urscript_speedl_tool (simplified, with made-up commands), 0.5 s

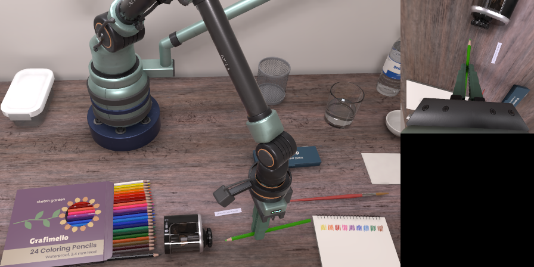R 117 688 403, 0 100 0, -26 0 97, 6. Camera 726, 1 72 69, 100 -1 0

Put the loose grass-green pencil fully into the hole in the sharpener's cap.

speedl(in_tool([0.024, 0.000, 0.009, 0.00, 0.00, 0.30]), a=5)
rq_move(255)
